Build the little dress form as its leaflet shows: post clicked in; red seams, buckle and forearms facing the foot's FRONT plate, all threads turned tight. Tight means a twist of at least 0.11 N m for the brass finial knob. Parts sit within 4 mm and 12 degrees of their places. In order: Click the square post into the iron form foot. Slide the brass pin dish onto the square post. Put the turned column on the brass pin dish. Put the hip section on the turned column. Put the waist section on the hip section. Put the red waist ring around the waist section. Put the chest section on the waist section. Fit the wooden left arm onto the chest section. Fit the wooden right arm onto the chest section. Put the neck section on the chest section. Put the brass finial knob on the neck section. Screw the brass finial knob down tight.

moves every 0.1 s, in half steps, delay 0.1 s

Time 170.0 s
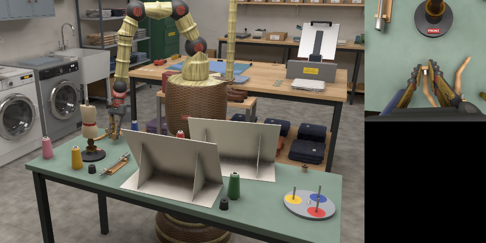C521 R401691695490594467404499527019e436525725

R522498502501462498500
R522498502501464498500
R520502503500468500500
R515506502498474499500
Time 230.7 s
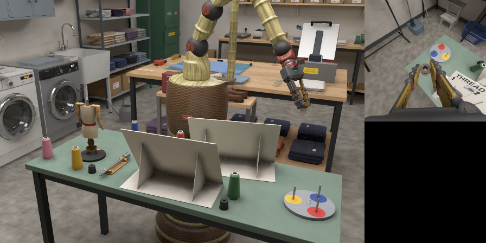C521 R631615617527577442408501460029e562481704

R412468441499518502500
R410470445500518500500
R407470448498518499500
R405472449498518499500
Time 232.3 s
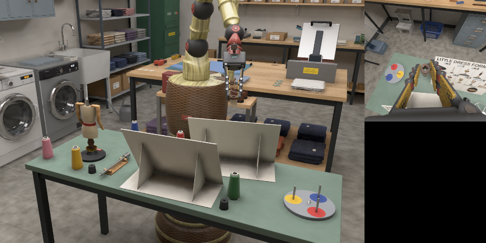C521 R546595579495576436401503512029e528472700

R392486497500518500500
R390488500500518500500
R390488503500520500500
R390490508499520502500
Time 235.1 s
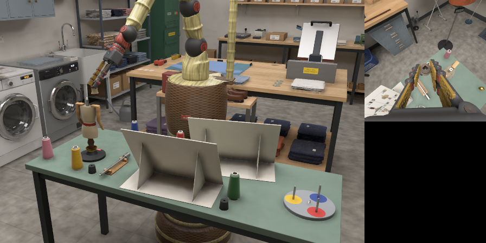C521 R394601636446577466452505587029e483472713

R448512562499514502500e468510502
R462508547501510503500e475510499
R480512530502508501500
R491514515
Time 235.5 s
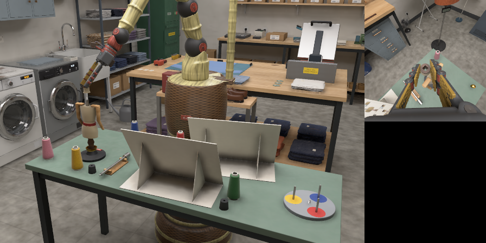C521 R382604649443577471461505592029e477474715

R499516506
R502514504
R503508502
hold
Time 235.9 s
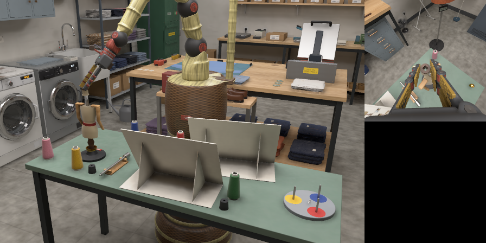C521 R380608651442577473463505593029e475476714

hold
hold
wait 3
R506496501
hold
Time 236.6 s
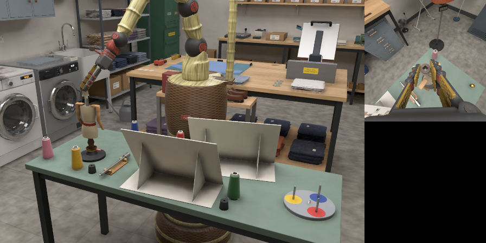C521 R380609651442577473463505593029e474476714

R506498501
hold
hold
hold
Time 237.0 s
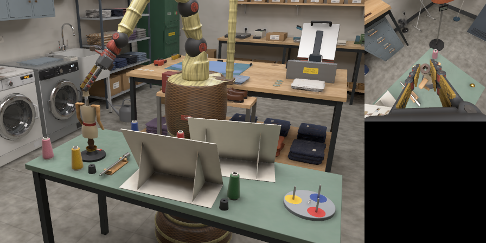C521 R381609651442577473463505593029e475476714

hold
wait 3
R502498508503498502500
R502500515507496504500
R501502517506494506500
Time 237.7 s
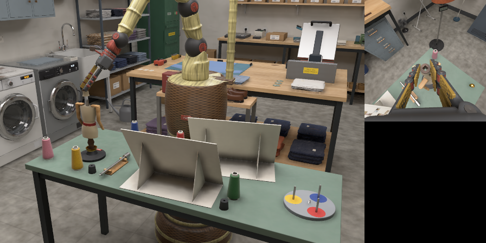C521 R381609652442577473462504592029e475476714

R502502515504496505500
R503502514
R503504511
R503510507
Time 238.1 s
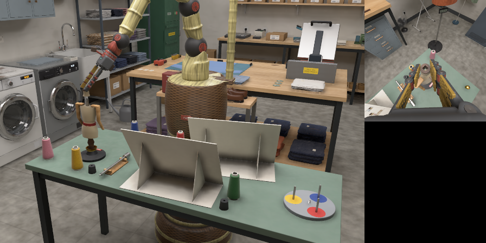C521 R381610655441576474460500591029e475477714

R503514502
R503514502
R503512502
R503508502
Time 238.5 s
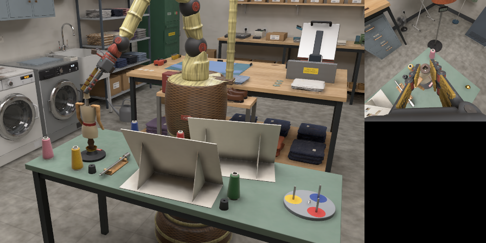C521 R381614655441577474460499592029e474479714

R503504502
R503504502
R503504502
R503504502
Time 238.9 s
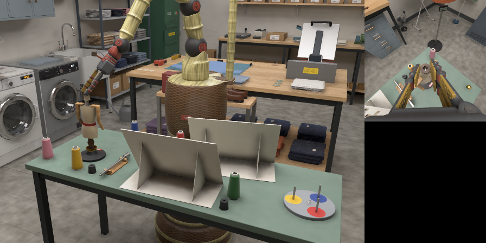C521 R381616655441576474460500592029e473480713

R502502501
hold
R503498502
hold
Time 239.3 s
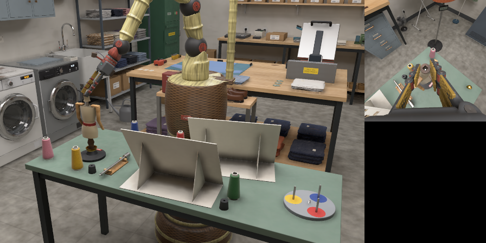C521 R380617655441576474460500592029e473481713

hold
R503510502
R504524500
R503524499
R503514499
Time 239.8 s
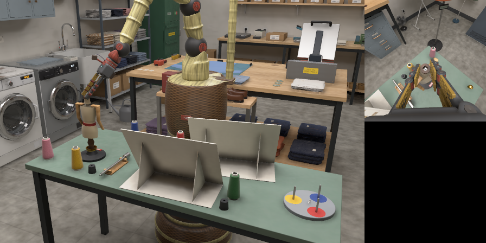C521 R381621655441577475460499592029e471483712

R504510500
R504508500
hold
R503500499500500500522
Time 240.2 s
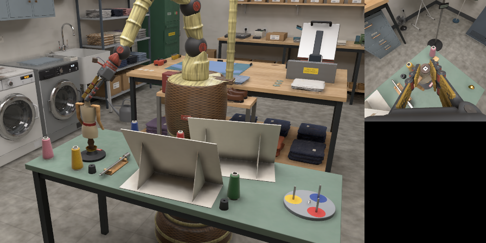C521 R381623655441576475460499592029e470485711

hold
hold
hold
hold
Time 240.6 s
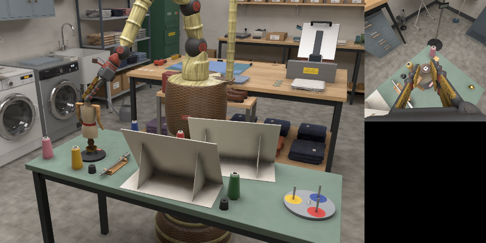C521 R381624655441577475460499592033e470485710

hold
hold
R502496504
hold
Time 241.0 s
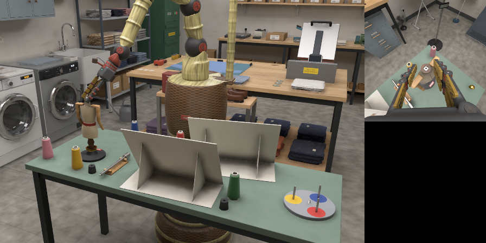C521 R381623655441576475460499592051e470485711

hold
R516480508
R528464515500500500504
R532452529500504500500
R526454542501510498500
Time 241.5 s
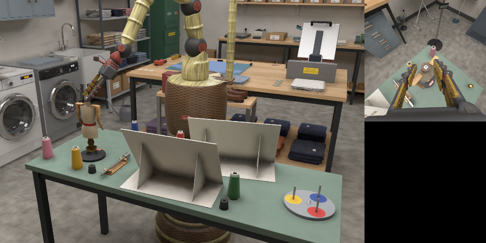C521 R383620656441576475460499592051e474482713

R504470551505520496500
R481494558507530493500
R469512563508536491500
R467518566508536491500
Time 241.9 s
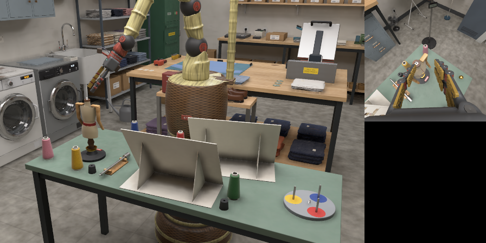C521 R385613666440578485473498596055e476476716

R472524569507536488500
R475528571507534485500
R479534569507532485500
R480540567505532484500
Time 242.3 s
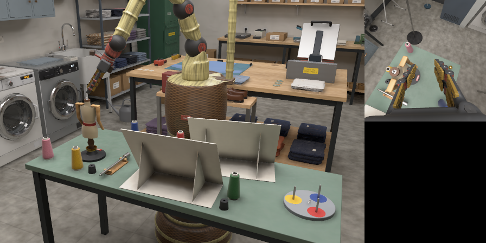C521 R377619680446584504498495600055e468477714

R481546566503532480500
R483552567499532478500
R484558568496530479500
R487564567494528480500
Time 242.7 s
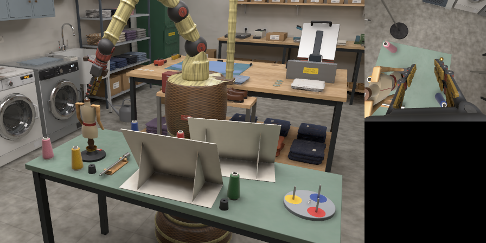C521 R372630695462591516521491597055e455484714

R490570566492526479500
R493576566489526479500
R492580563486524480500
R495582562484522481500
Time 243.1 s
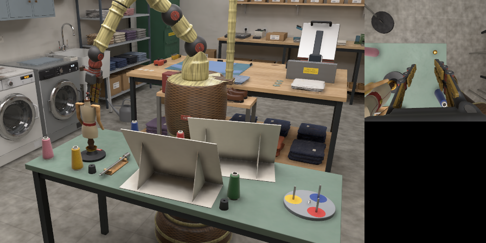C521 R369646710481597516540492591055e440494719

R497582559482520484500
R499584556480520487500
R500586549478520486500
R500586542480518487500
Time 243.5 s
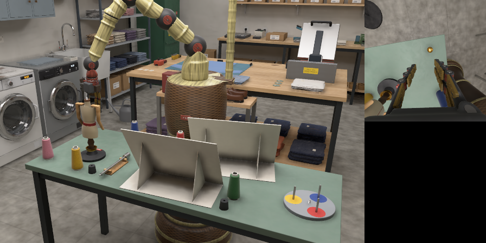C521 R367666723496600505553498585055e426508730

R501584529487510494500
R502580515
R504558505
R504536500
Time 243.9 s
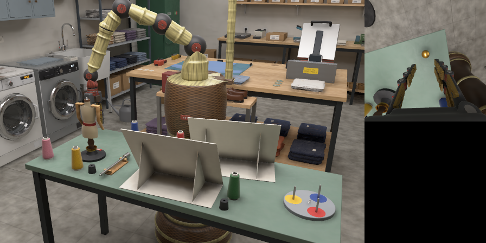C521 R367685730503600495560502580055e415524737

R504514500
R504502500
hold
hold
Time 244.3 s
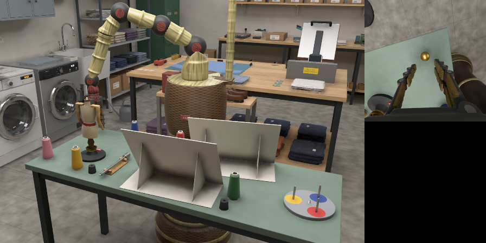C521 R367691729502600495560502580055e413528737

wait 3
R502496501
hold
hold
R492510509502498501500
R482524517505496503500
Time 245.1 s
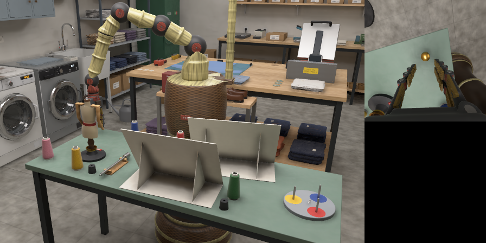C521 R367691729502600495560502580055e413528737

R479530520506496501500
R481526516505496503500
R488512512
hold
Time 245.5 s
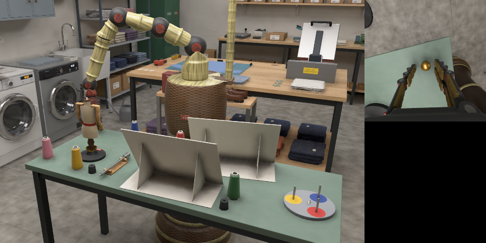C521 R362697733501600499557500582055e411534737

R503494502502500501500
R504496500502500501461
R503498499500500500500
hold
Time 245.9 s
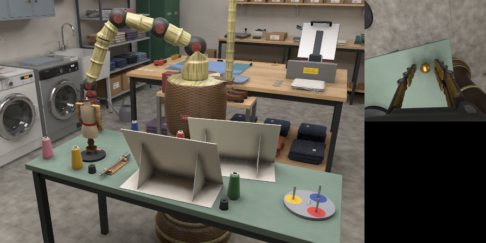C521 R362697733500600500557500582055e410535737

hold
hold
hold
hold
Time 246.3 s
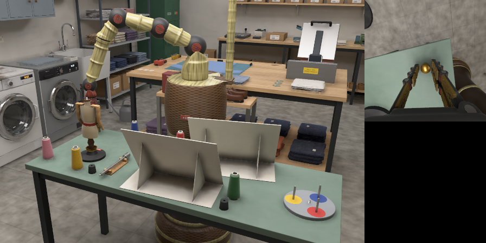C521 R362698733501600500557500582032e410535737

R502496501
hold
hold
hold
